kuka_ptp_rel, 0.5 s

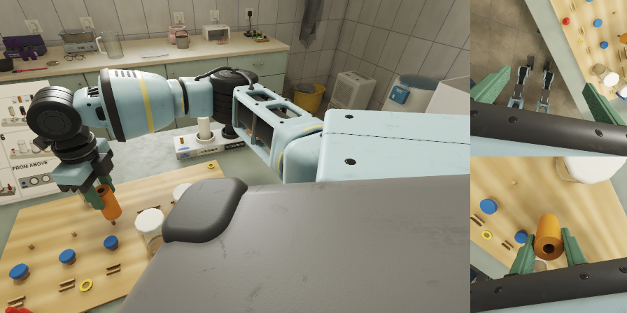R joints 107 52 -81 98 86 -94 29, 520 -298 104, 0 0 -100, 28 -96 0, 37. L joints 126 3 -67 84 -80 114 -94, 431 -33 318, 0 0 -100, 0 -100 0, 110. Torso joints 432. Base. Head -70 40. Camera 130 -79 502, 26 -72 -64, -94 -34 0

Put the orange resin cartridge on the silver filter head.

R: PTP_REL {A1 2.76, A2 13.48, A3 4.51, A4 3.59, A5 3.96, A6 -6.13, A7 -9.56}
R: GRIP(29.3)
L: PTP_REL {A1 -0.03, A2 0.08, A3 0.01, A4 0.03, A5 -0.01, A6 0.00, A7 -0.05}
